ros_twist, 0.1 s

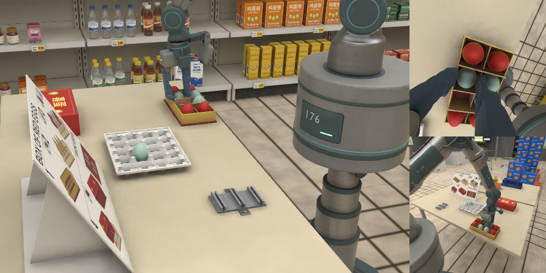R 315 -417 53, -12 5 -99, -91 38 13, 42. Base. Camera 1330 829 673, -60 -67 -43, -76 65 2

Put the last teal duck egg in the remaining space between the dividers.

twist: {linear: {x: 0.000, y: 0.000, z: 0.000}, angular: {x: 0.00, y: 0.00, z: 0.00}}
gripper: {position: 0.042}
cmd_vel: {linear: {x: 0.000, y: 0.000}, angular: {z: 0.00}}
